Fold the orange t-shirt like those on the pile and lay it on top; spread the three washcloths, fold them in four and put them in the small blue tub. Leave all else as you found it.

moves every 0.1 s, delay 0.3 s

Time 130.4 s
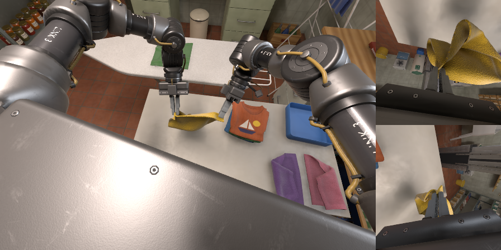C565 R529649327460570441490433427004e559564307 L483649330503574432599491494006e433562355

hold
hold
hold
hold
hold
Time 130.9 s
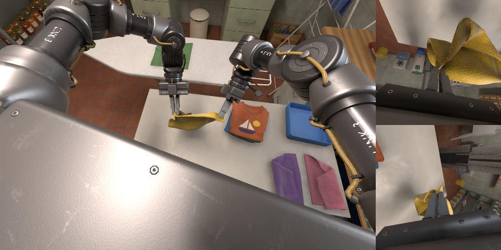C565 R529649327460570441490433427004e559564307 L483649330503574432599491494006e433562355

hold
R500513499501500500500 L500513500501500499500
R500526499503500499500 L500526500503500499500
R500533499504500499500 L500533500504500499500
R500530501504500499500 L500530500504500499500
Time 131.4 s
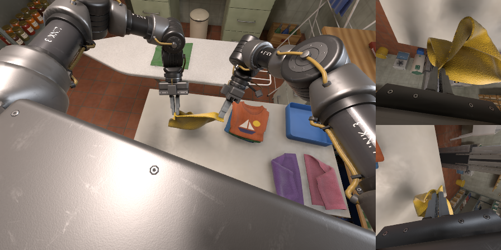C565 R529649327460570441490433427004e559564307 L483649330503574432599491494006e433562355

R500529500504500499500 L500529500504500499500
R500527500504500499500 L500527500505500499500
R500525500505500499500 L500525499505500499500
R499524500505500499500 L500524499504500499500
R500522500504500499500 L500522500504500500500
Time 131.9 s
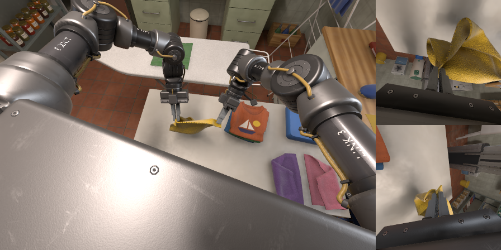C565 R529663327461574445489437423004e557574304 L483663330504577437599489493006e435571353

R500521500504500499500 L500520500504500500500
R500519500504500499500 L500519500505500499500
R500517500505500499500 L500517499504500499500
R500515499505500499500 L500514498504500499500
R500513498505501499500 L500513498505499499500
